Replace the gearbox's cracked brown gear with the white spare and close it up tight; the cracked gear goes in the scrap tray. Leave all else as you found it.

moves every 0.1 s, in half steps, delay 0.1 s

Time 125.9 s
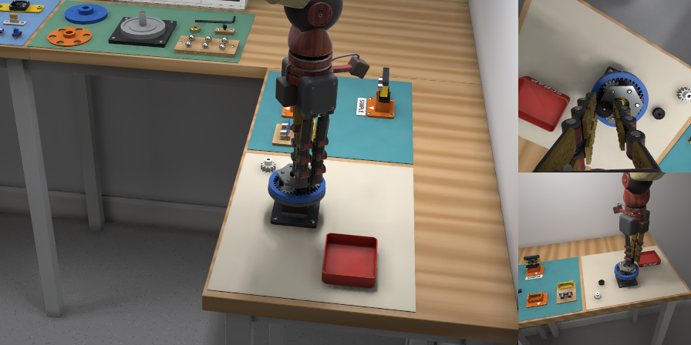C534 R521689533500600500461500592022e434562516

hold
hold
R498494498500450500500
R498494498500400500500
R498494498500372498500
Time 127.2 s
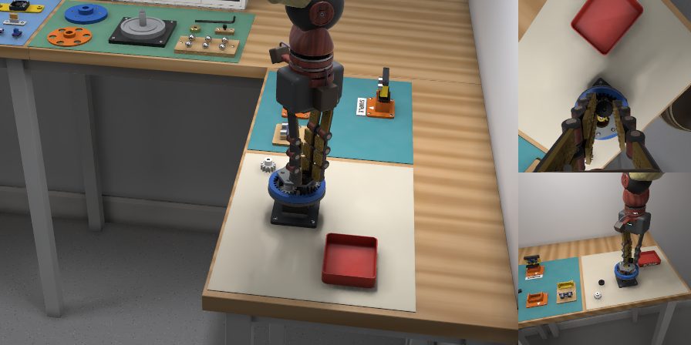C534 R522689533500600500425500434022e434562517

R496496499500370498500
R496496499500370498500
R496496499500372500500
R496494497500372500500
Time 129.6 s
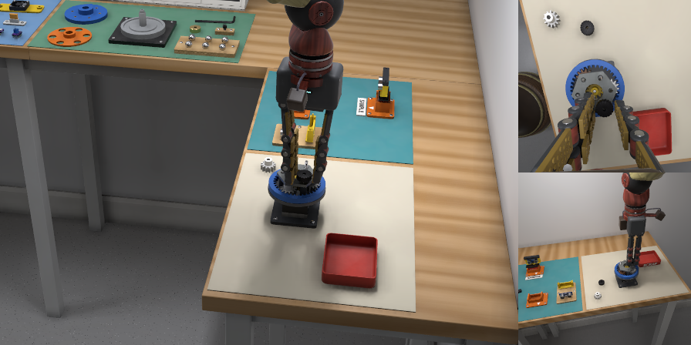C534 R522689533500600500594500465028e434562517

R496496497500628502500
R498496498502626502500
R498496498502626500500
R498496498500626500500
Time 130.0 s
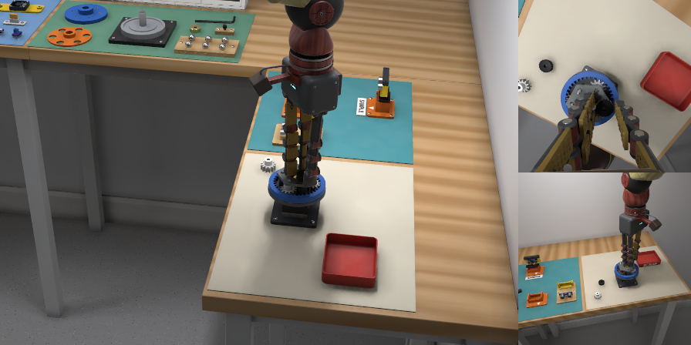C534 R522689533500600500532500405028e434562517

R496496499500628500500
R496496499500628500500
R496496497500628500500
R498496498500626502500
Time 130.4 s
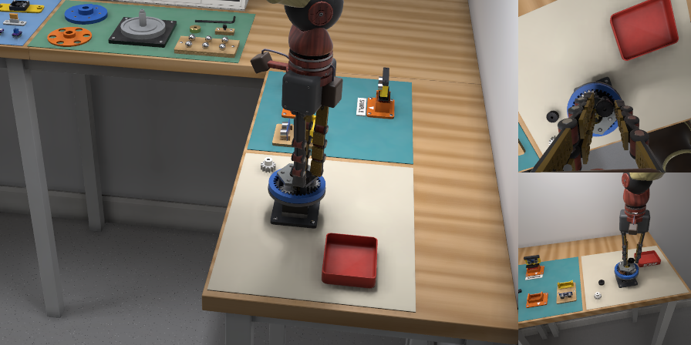C534 R522689533500600500446500416028e434561517

R498496498500626502500
R498496498500626500500
R496496497500628500500
R496496499500628500500
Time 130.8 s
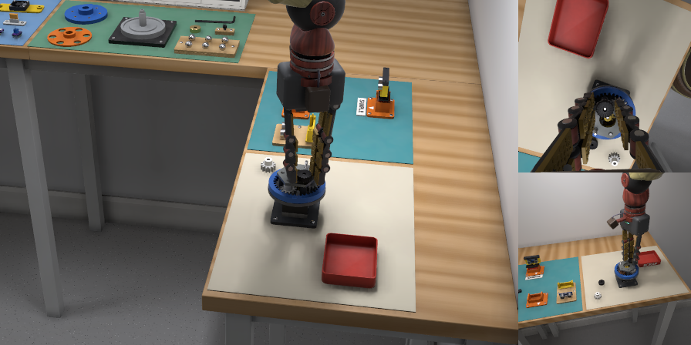C534 R522689533500600500401500488028e434562517

R496496499500628500500
R496496499500626500500
R496496497500620500487
R498496498500584500500
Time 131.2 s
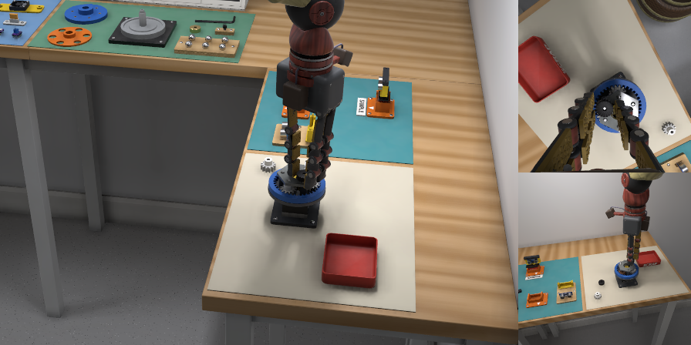C534 R522688533500600500428500570028e434561517

R498496498500542500500
R498496498500514500500
Re502520498
hold
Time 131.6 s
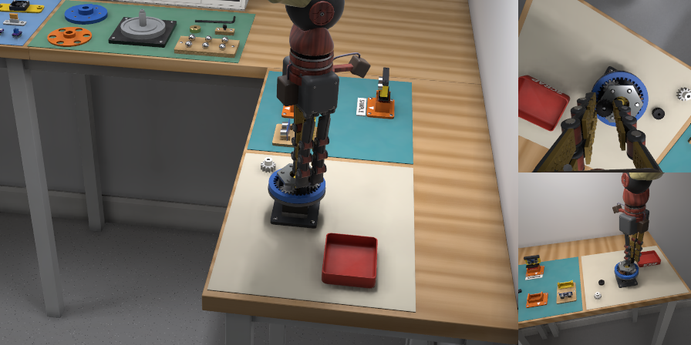C534 R522688533499600500461500592022e434561517

hold
hold
R496496497500500500504
hold
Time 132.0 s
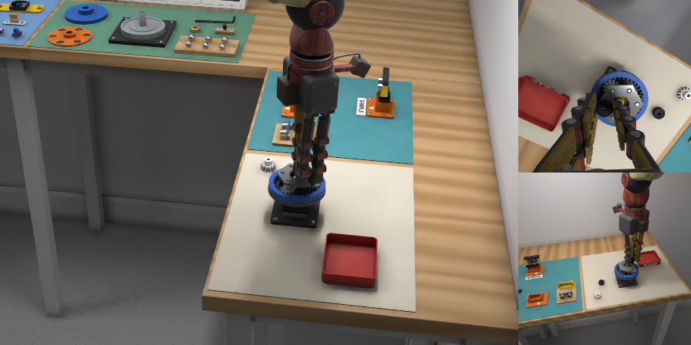C534 R522688533499600500461500592021e434562516

hold
R496496497500450498500
R496496497500400498500
R496496497500372498500
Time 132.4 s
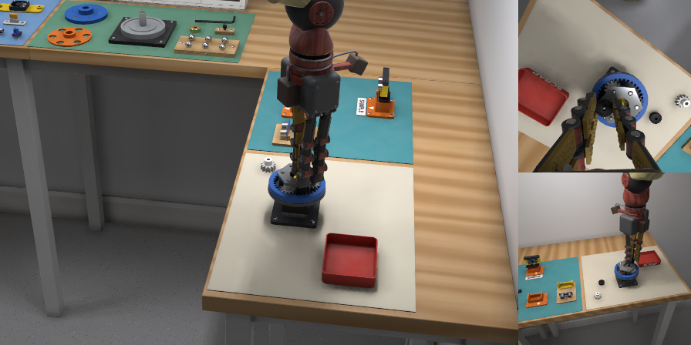C534 R522688533500600500443500582022e434562516

R498496498500370500500
R498496498500370498500
R498496498500372498500
R498496498500372498500
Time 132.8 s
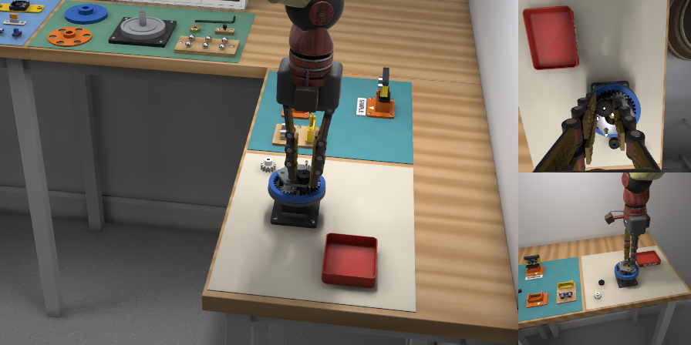C534 R522688533500600501400500506022e434562516

R498496498500372498500
R498496498500370498500
R498496498500370498500
R498496498500372498500
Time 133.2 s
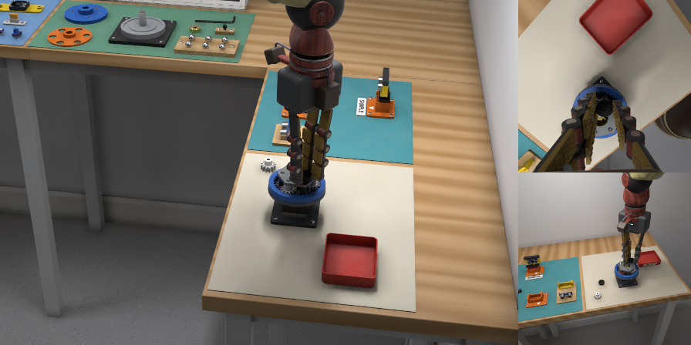C534 R522688533499600500433500426021e434562516

R498496498500372498500
R498496498500372498500
R498496498500372498500
R498496498500372498500
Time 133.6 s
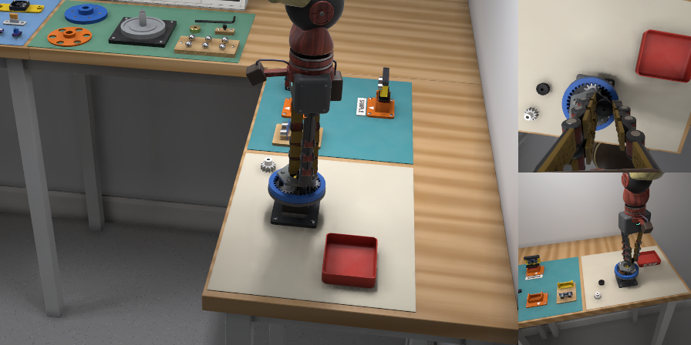C534 R522688533500600500516500401021e434562517

R498496498500372498500
R498496498500372500500
R496496499500370500500
R496496499500370498500
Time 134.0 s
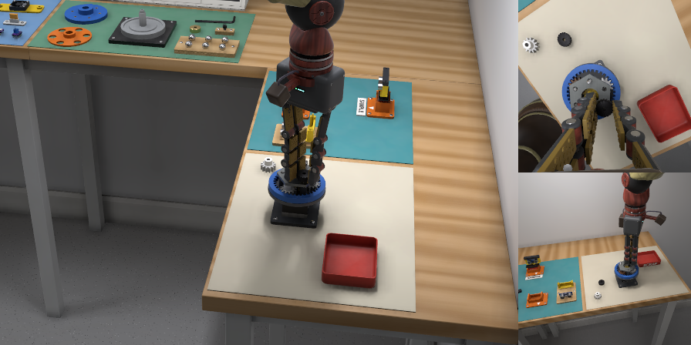C534 R522688533500600500587500451021e434562517

R496496497500372498500
R496496497500372498500
R496496497500372498500
R496494497500372498500
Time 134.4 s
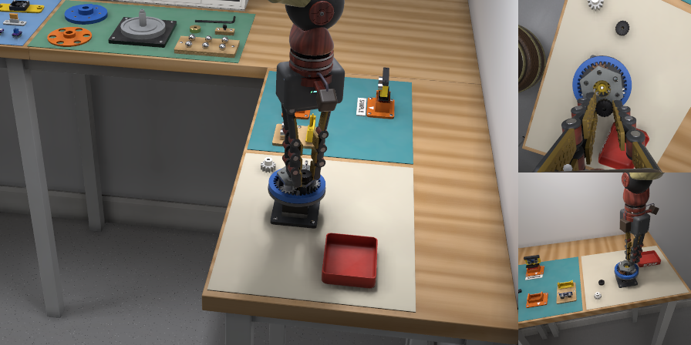C534 R522688533500600500593500538021e434561516

R496494497500372498500
R496492497500370498500
R496490497500378498500
R496490497500422498500
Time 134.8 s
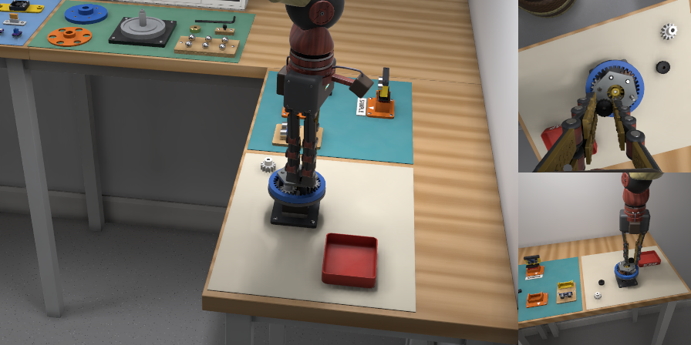C534 R522688533500600500528500596021e434561517

R496494497500468500500
R498496498
hold
hold
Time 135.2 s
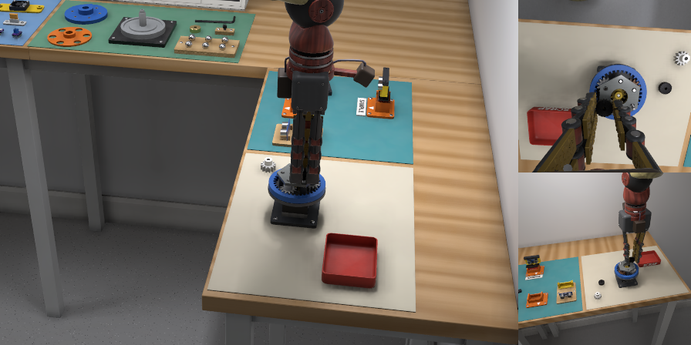C534 R522687533500600500504500600021e434561516

R496490497
R496484497
R496478497
R496476497
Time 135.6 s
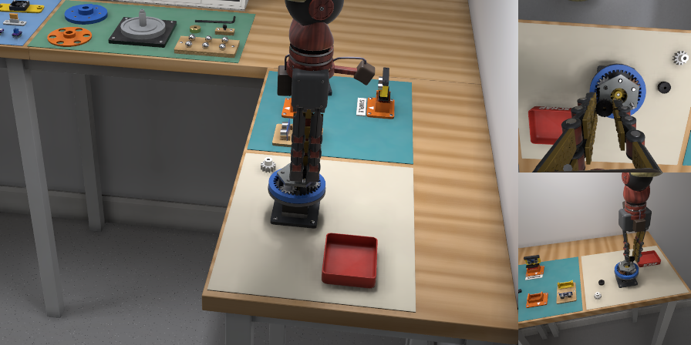C534 R522686533500600500505500600021e433560516

R486474496500504500500
R475474492500510500500
R450478484500520500500
R431486475500528500500
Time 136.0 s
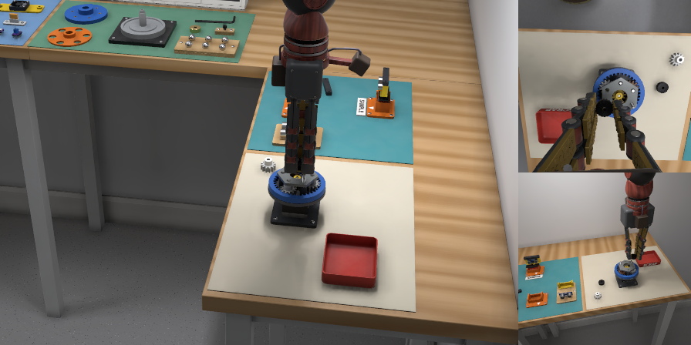C534 R519682532500600500509500600021e431556516

R415498471500536500500
R413510471500540502500
R431534477500540502500
R452558485500538502500
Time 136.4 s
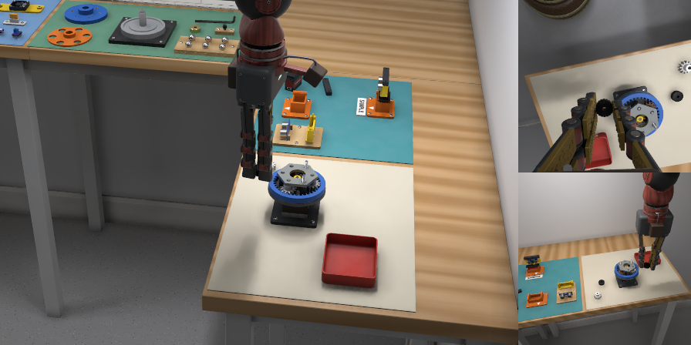C534 R502683527501600500534500594021e422547513

R475580492500536502500
R490584497500532500500
R498574498500522500500
R496558497500512498500
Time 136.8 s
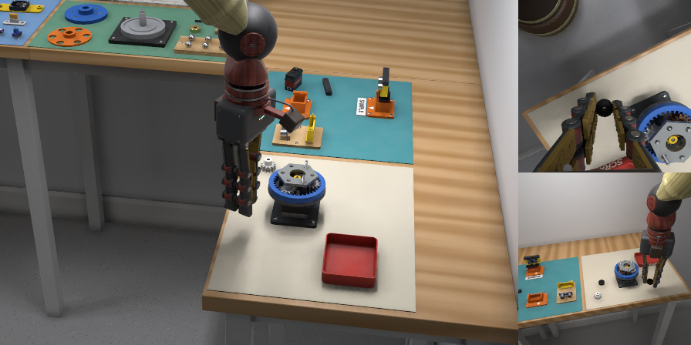C534 R498699526499600500555500583021e425553513

R496540497
R496526497
R498516500
R498510500
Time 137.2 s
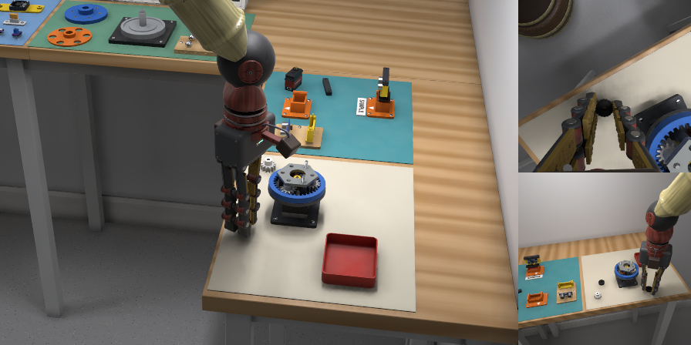C534 R498707526500600500558500582021e428559514

R498504500
hold
hold
R498500498500500500511
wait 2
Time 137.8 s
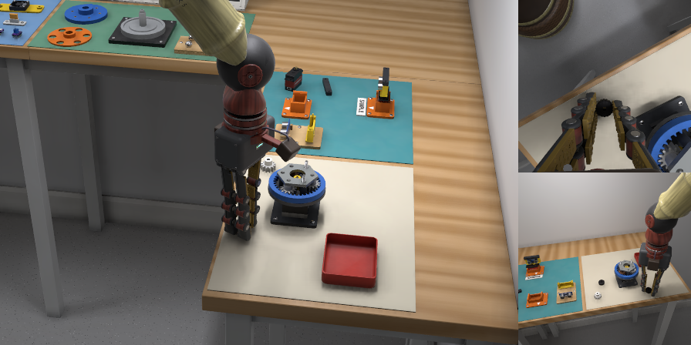C534 R498708526500600500558500582021e429560514

hold
hold
hold
hold
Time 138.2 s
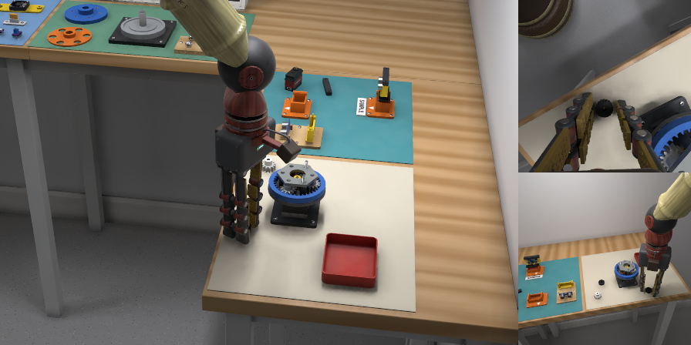C534 R498709526500600500558500582033e429560514

hold
R496486499
R498472498
R498448498502506500535
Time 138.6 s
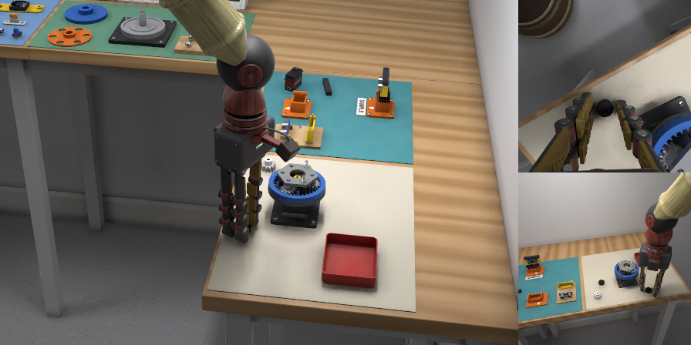C534 R498708526500600500558500582033e429560514

R498424498502514500500
R502408500500524500500
R511402506500534500500
R531418519500542502500
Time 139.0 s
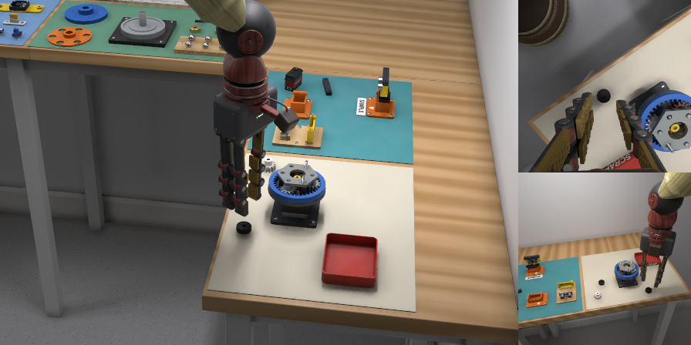C534 R499693526500600500567499574034e424551513

R557444535500546502500
R574474546500544502500
R576492548500540500500
R563502540500532500500
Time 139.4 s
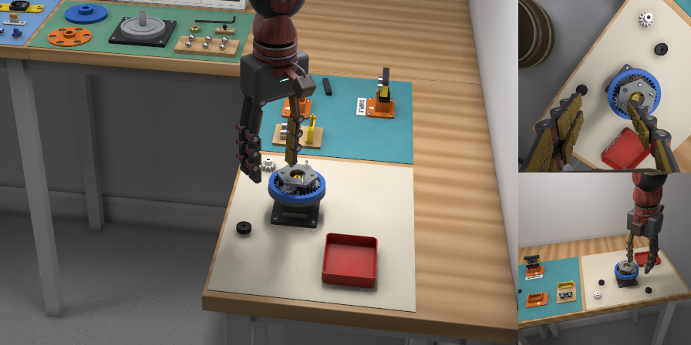C534 R511684533499600500586500550066e426551516

R544508529500524498500
R524516516500514498500
R509520505
R500522498
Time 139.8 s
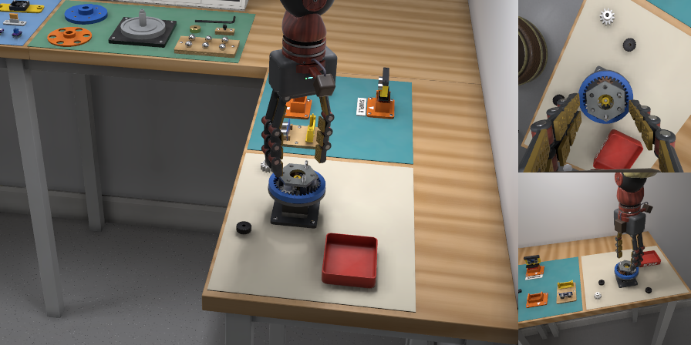C534 R519687539499600500593501537068e432559519

R496520497
R498514498
R498508500
R498502500502500500482
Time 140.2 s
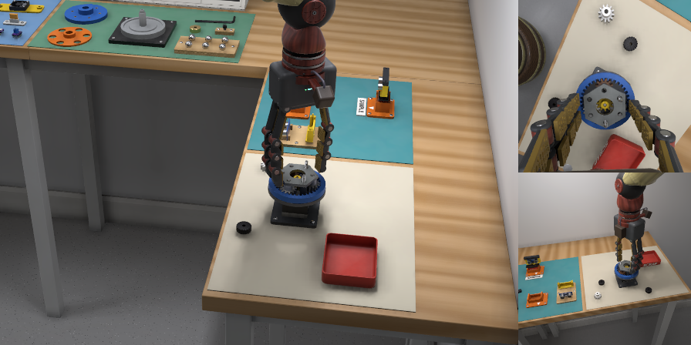C534 R520691539500600500593500537068e433562520

hold
hold
hold
R496496497
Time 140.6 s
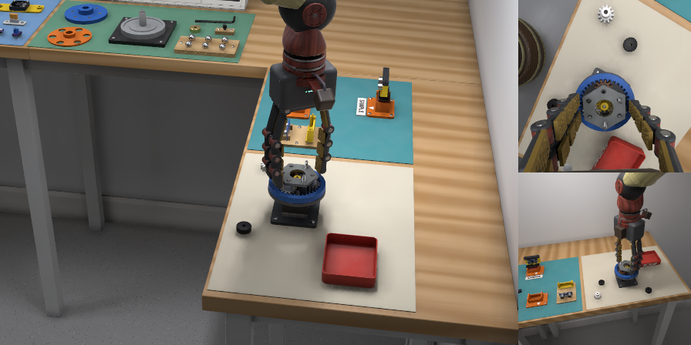C534 R519691539500600501593500537067e434562519

hold
hold
hold
hold
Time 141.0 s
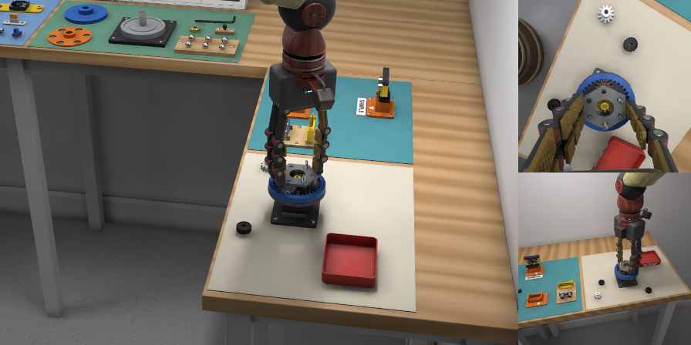C534 R519691539500600501593500537057e434562519

R498490498
R498482498
R498476498
R496476497
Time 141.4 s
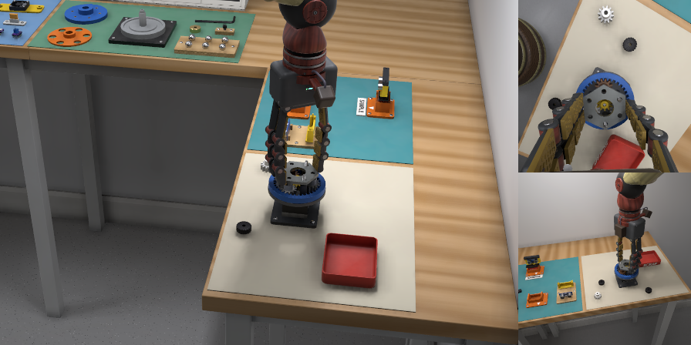C534 R520690539500600501593500537057e434561519

R496476497
R497472495
R494470485500502500500
R489470468500504500500
